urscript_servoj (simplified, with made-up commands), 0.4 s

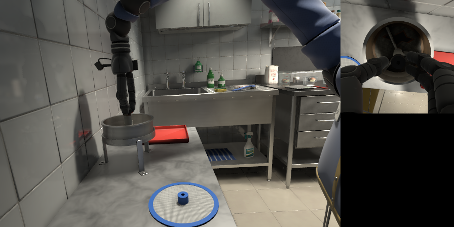R joints 145 7 -139 99 -42 47 -117, 756 7 1020, 0 0 -100, 44 -90 0, 35, tips 0 -29 176, 15 28 178, -15 28 178. Torso joints 487. Camera 345 583 1147, 39 -89 -22, -92 -39 -5
servoj([2.5255, 0.1136, -2.4227, 1.7291, -0.7339, 0.8275, -2.0368])
rq_move(197)
set_thumb([0.000, -0.029, 0.176])
set_index([0.015, 0.028, 0.178])
set_middle([-0.015, 0.028, 0.178])
set_torso([0.487])

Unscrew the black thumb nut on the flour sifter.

servoj([2.4499, 0.1728, -2.2934, 1.7060, -0.9293, 0.7778, -1.2774])
rq_move(195)
set_thumb([0.000, -0.030, 0.176])
